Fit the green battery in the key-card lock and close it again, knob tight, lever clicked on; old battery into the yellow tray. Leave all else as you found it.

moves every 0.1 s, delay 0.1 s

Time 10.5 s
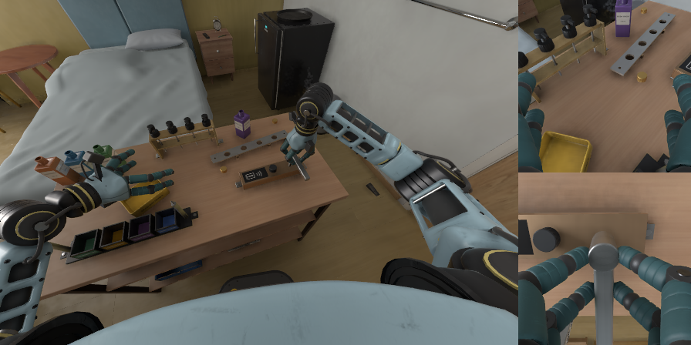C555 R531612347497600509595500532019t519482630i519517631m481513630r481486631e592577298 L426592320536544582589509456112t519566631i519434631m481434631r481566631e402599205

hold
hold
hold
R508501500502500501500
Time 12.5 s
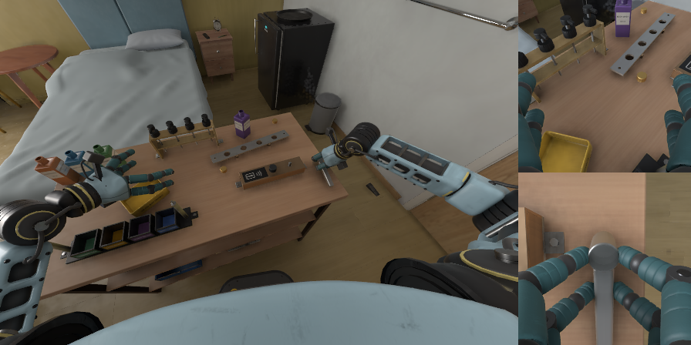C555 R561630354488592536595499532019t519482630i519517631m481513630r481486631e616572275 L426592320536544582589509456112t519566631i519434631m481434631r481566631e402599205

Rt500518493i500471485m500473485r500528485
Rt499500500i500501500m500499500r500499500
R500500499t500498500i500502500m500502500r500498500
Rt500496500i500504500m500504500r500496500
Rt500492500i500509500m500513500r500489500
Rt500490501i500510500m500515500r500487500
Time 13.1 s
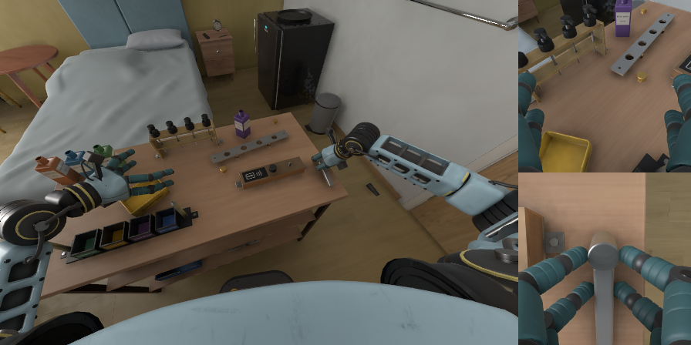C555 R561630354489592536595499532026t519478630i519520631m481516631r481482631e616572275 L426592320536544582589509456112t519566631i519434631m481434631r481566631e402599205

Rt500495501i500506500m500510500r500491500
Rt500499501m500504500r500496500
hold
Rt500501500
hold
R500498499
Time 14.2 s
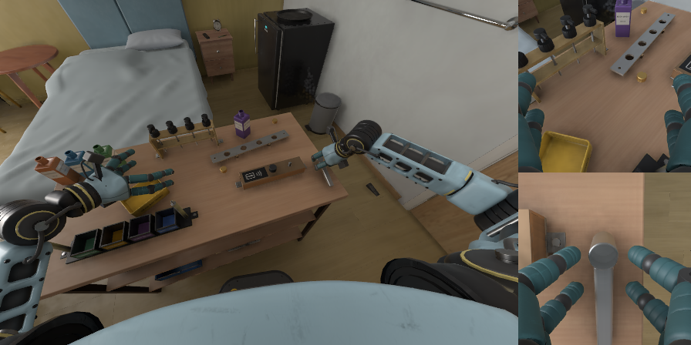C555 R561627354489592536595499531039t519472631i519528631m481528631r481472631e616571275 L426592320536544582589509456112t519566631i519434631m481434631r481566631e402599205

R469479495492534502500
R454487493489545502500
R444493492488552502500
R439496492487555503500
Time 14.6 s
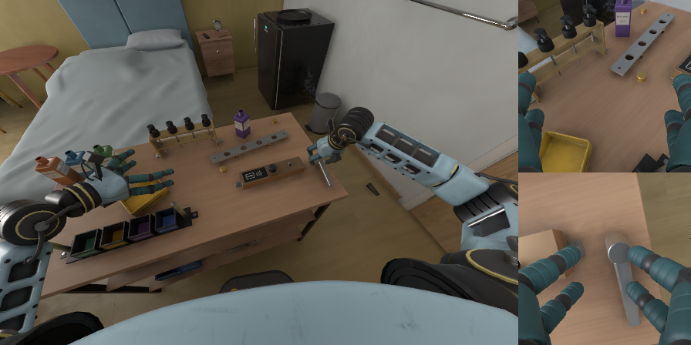C555 R554620353497595532600502503039t519472631i519528631m481528631r481472631e610575282 L426592320536544582590509456112t519566631i519434631m481434631r481566631e402599205

R437497491488556504500e436518543
R437498490489557505500e442503540
R439498490491557506500e451488537
R440498491492557508500e457484531
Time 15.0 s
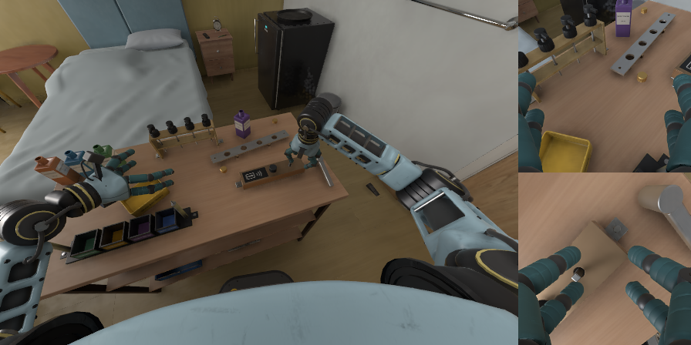C555 R536620350507598517585503447039t519472631i519528631m481528631r481472631e591582296 L426592320536544582590509456112t519566631i519434631m481434631r481566631e402599205

R442499491493557509500e460485525
R447500492494553509500
R454501492495547508500
R466504494497537507500
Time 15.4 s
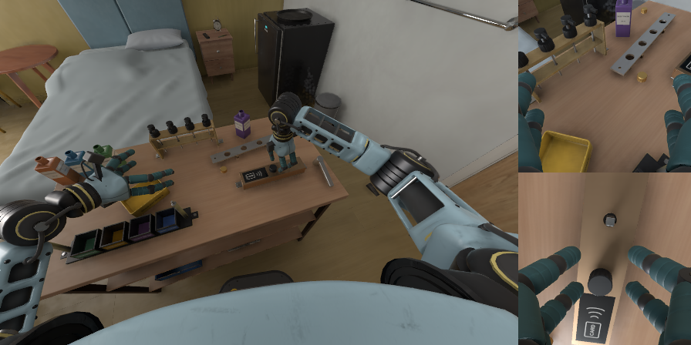C555 R518620348505600504540502408039t519472631i519528631m481528631r481472631e578578304 L426592320536544582590509456112t519566631i519434631m481434631r481566631e402599205

R479510496498525505500
R490515497499514503500
R497518498
R500516499500503501500
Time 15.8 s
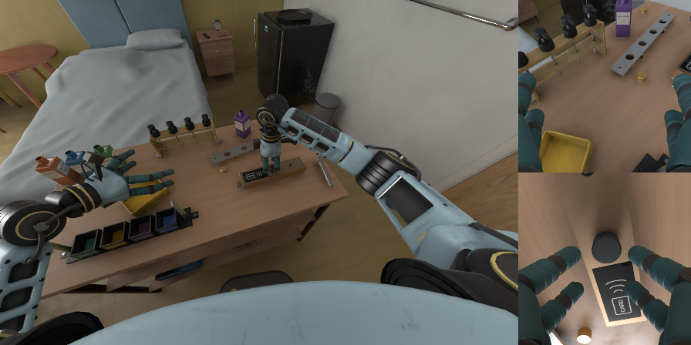C555 R509622346501600500508500400039t519472631i519528631m481528631r481472631e572580305 L426592320536544582590509456112t519566631i519434631m481434631r481566631e403599205

hold
hold
hold
hold
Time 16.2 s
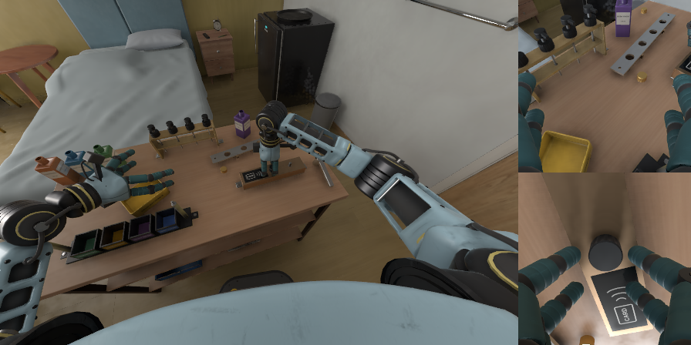C555 R508626346500600500506500400039t519472631i519528631m481528631r481472631e572581304 L426592320536544582590509456112t519566631i519434631m481434631r481566631e402599205

hold
Rt500505500i500495500m500495500r500505500
hold
Rt500505500i500495500m500495500r500505500
Rt500505500i500495500m500495500r500505500
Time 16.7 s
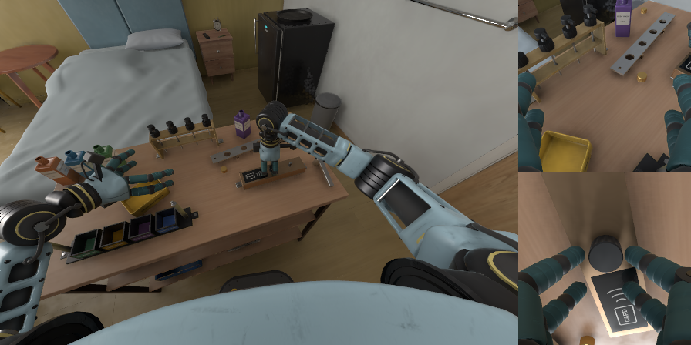C555 R508626346500600500506500400031t519477631i519524631m481524631r481476631e572581304 L426592320536544582589509456112t519566631i519434631m481434631r481566631e402599205

Rt500505500i500495500m500495500r500505500
Rt500505500i500495500m500495500r500505500
Rt500503500i500500499m500495500r500505500
Rt500500499m500495500r500505500
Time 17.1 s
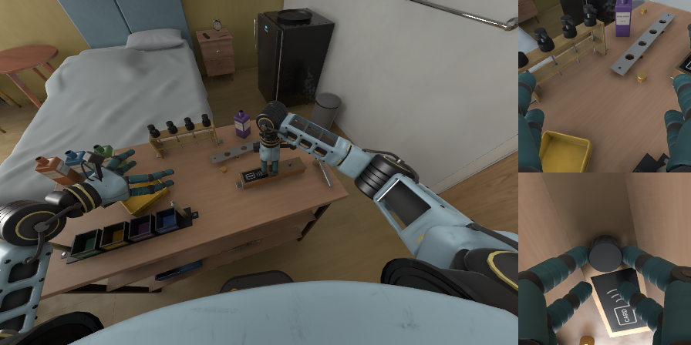C555 R508626346500600500506500400024t519481632i519521632m481519631r481481631e572581304 L426592320536544582589509456112t519566631i519434631m481434631r481566631e402599205

Rm500495500r500505500
Rm500495500r500505500
Ri500501500m500495500r500505500
Rt500499500m500495500r500505500
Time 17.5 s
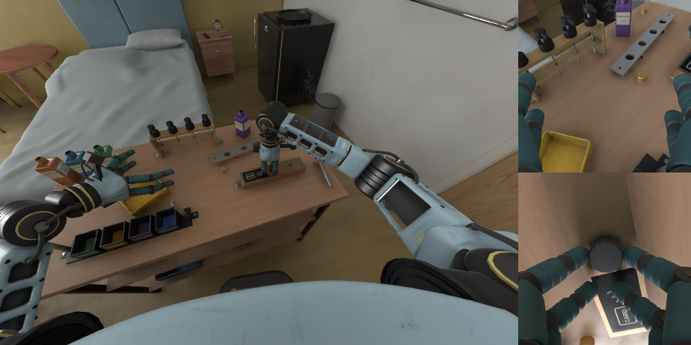C555 R508626346500600500506500400026t519480631i519522631m481513631r481487631e572581304 L426592320536544582589509456112t519566631i519434631m481434631r481566631e402599205

Rm500495500r500505500
Rm500495500r500505500
Rm500495500r500505500
Ri500499500m500499499r500501499
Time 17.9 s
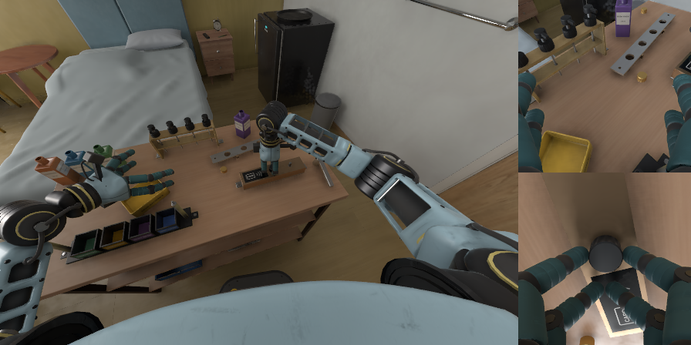C555 R508626346500600500506500400027t519479631i519523631m481508631r481492631e572581304 L426592320536544582589509456112t519566631i519434631m481434631r481566631e402599205

Rt500514496i500478493m500480489r500520489
Rt500504501i500496501m500497500r500503500
Rt500502500i500495499m500495498r500505498
Rt500516493i500475489m500476485r500524485
Rt500528483i500457472m500461466r500539466
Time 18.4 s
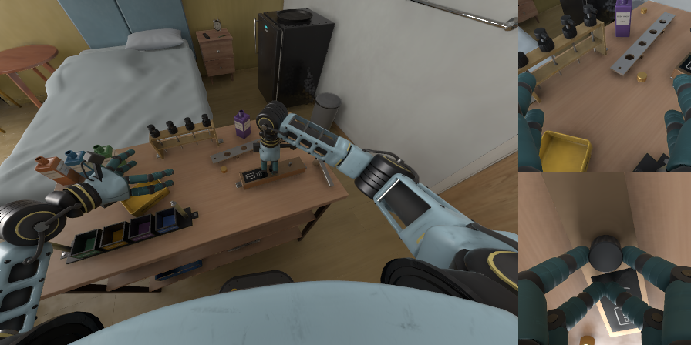C555 R508626346500600500506500400023t519481631i519521631m481506631r481494631e572581304 L426592320536544582589509456112t519566631i519434631m481434631r481566631e402599205

Rt500533479i500453464m500457457r500543457
R500500498500498500500t500531480m500458458r500542458
R500499497500494500500t500531481i500453464m500457458r500543458
R500499496500488500500
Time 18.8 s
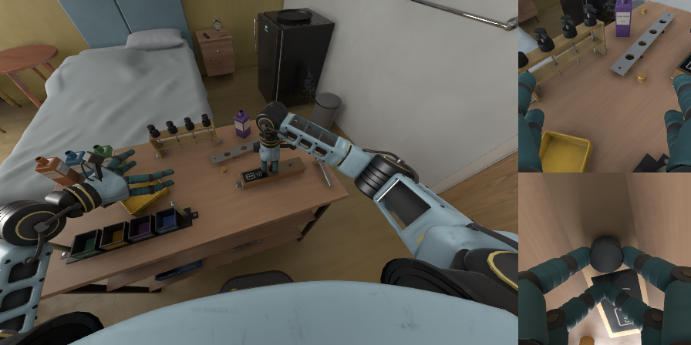C555 R508627346500600500507500400020t519484629i519519630m481504630r481495630e572581304 L426592320536544582589509456112t519566631i519434631m481434631r481566631e402599205

R501499495500482500500
R501499495500477500500
R502499494501473500500
R503499493501466500500
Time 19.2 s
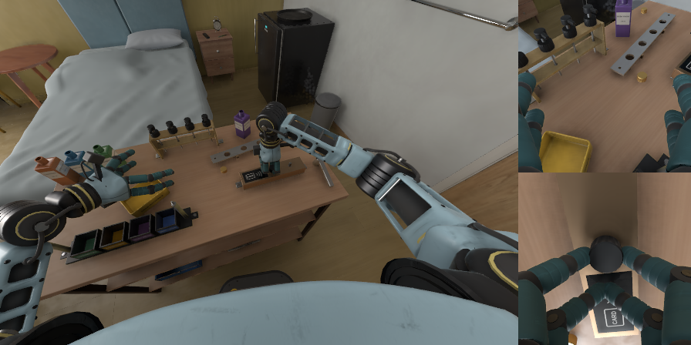C555 R509627345500600500525500403020t519483629i519519630m481504630r481496630e572581304 L426592320536544582589509456112t519566631i519434631m481434631r481566631e402599205

R504499492500459500500
R506499492500448500500
R508499491500436500500
R511499492500426500500
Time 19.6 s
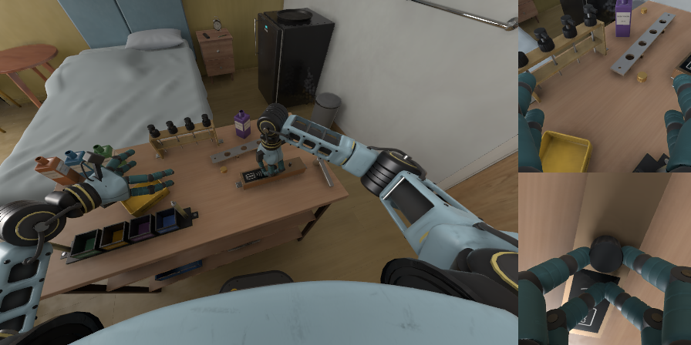C555 R510626343500600500564500423020t519483629i519519630m481504630r481496630e575579305 L426592320536544582589509456112t519566631i519434631m481434631r481566631e403599205

R513499493500420500500
R514499496500418500500
R515499499500417500500
R514499502500417500500
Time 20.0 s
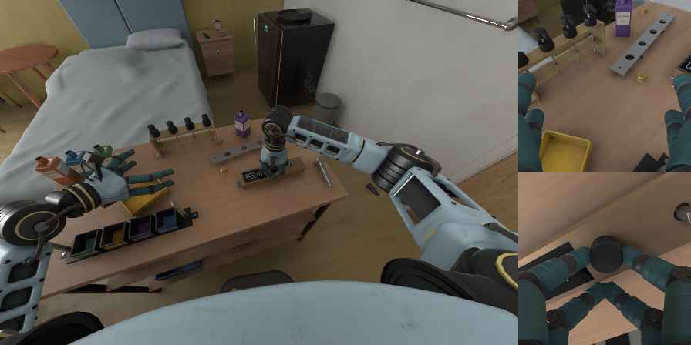C555 R513627342500600500600500495020t519483629i519519630m481504630r481496630e579575305 L426592320536544582589509456112t519566631i519434631m481434631r481566631e403599205

R514499505500416500500
R512499508500416500500e507491501
R510499510500416500500
R508499512500417500500
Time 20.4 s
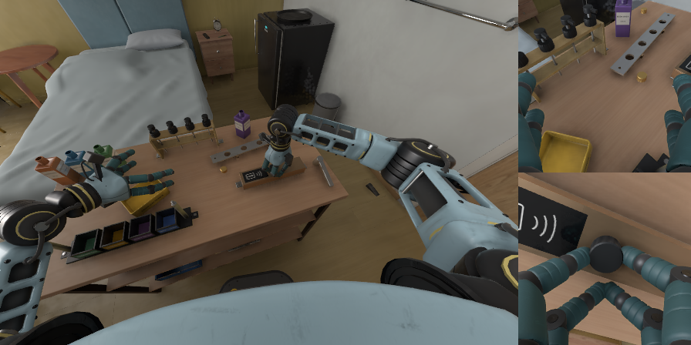C555 R516626343500600500567499574020t519483629i519519630m481504630r481496630e583571306 L426592320536544582589509456112t519566631i519434631m481434631r481566631e402599205

R505499513500417500500
R502500514500417500500
R498500514500416500500
R496500512500423500500
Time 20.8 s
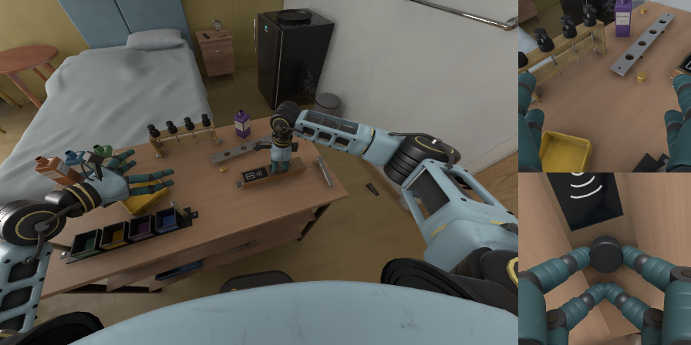C555 R518626347500600500486500599020t519483629i519519630m481504630r481496630e583569307 L426592320536544582589509456112t519566631i519434631m481434631r481566631e402599205

R495499510500435500500
R496499507500454500500
R497499504500473500500
R498500502500487500500
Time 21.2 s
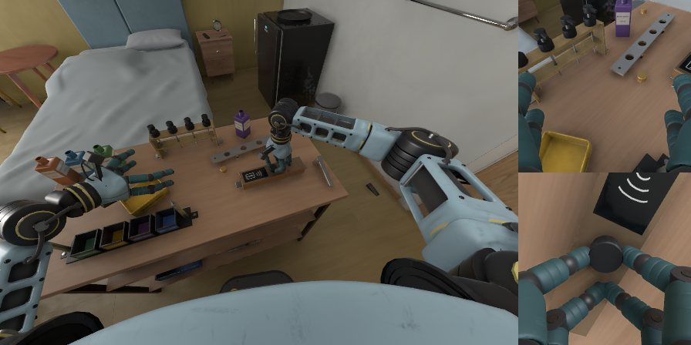C555 R516626350500600500428500569020t519483629i519519630m481504630r481496630e581566308 L426592320536544582590509456112t519566631i519434631m481434631r481566631e402599205

hold
hold
hold
hold
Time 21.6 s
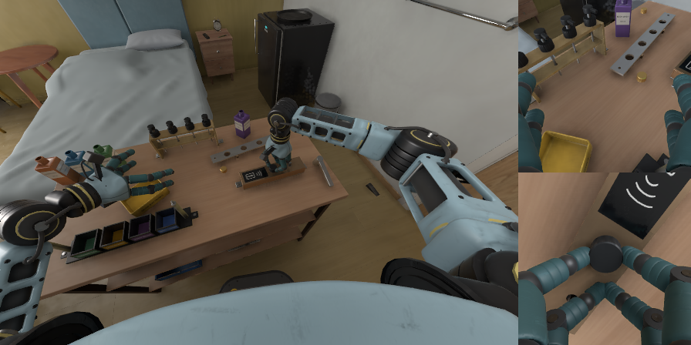C555 R516626350500600500422500563020t519483629i519519630m481504630r481496630e580566308 L426592320536544582589509456112t519566631i519434631m481434631r481566631e402599205

R500499500500504500500t500517493i500472486m500474483r500526483
R501499500500508500500t500501500i500501500m500501500r500501500
R502500498500520500500t500498500i500502500m500502500r500498500
R503500496500533500500t500497500i500504500m500504500r500496500
R504500493500551500500t500492500i500508500m500513500r500486500
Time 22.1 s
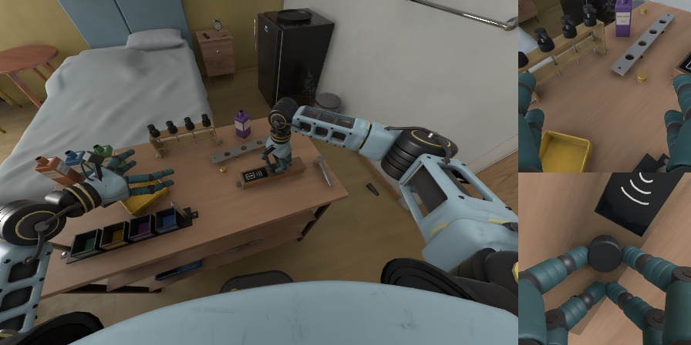C555 R517626350500600500429500571025t519480630i519521630m481507631r481493631e581566308 L426592320536544582589509456112t519566631i519434631m481434631r481566631e402599205

R505500490500566500500t500490500i500508500m500516500r500483500
R504499487500577500500t500491500i500503500m500514500
R502499486500582500500t500499501i500499500m500509500r500491500
R498499486500583500500t500504501
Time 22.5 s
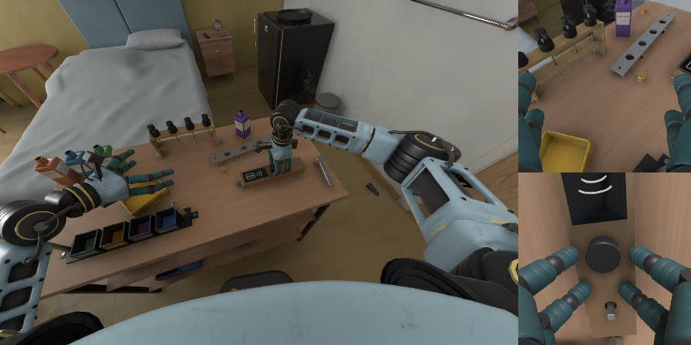C555 R518626347500600500489500599041t519470630i519527631m481522631r481478631e583568307 L426592320536544582589509456112t519566631i519434631m481434631r481566631e402599205

R496500487500584500500
R494500488500584500500e497514496
R491500490500584500500
R490500492500584500500
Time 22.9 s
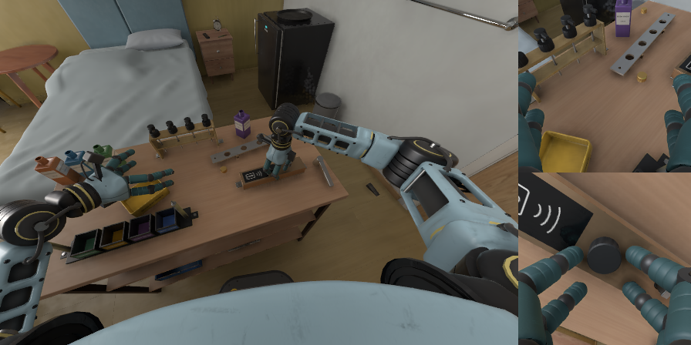C555 R516626343500600500570500572035t519475631i519526630m481525631r481475631e583571306 L426592320536544582589509456112t519566631i519434631m481434631r481566631e402599205

R488499495500584500500
R488499498500585500500
R487500500500585500500
R488500503500585500500
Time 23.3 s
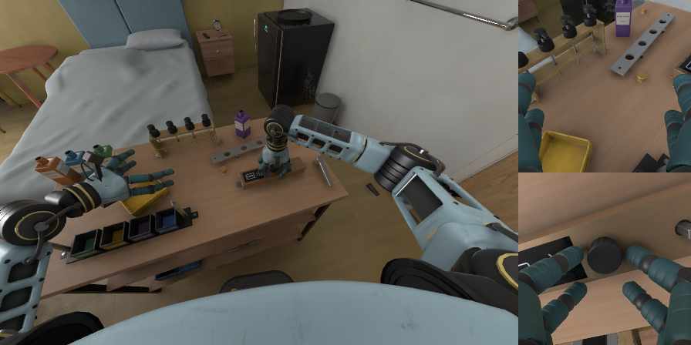C555 R513626342500600500600500492035t519475631i519525630m481525631r481475631e580575305 L426592320536544582590509456112t519566631i519434631m481434631r481566631e402599205

R489500505500584500500
R491499508500584500500e482513499
R493499510500584500500e482513498
R496500511500584500500e484513497
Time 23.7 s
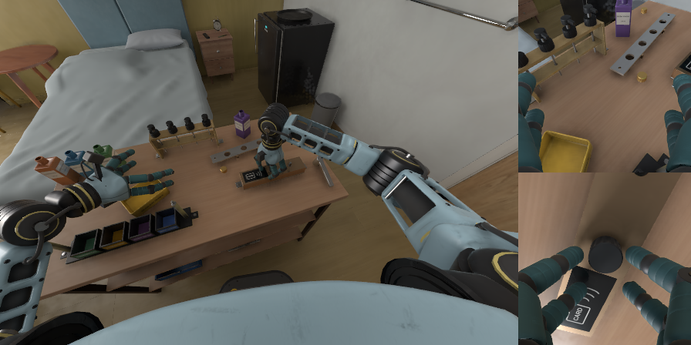C555 R509626344500600500556500417035t519475631i519525630m481525631r481475631e576578305 L426592320536544582590509456112t519566631i519434631m481434631r481566631e402599205

R499500512500584500500e485512497
R502500512500584500500
R505500512500584500500
R508500510500584500500
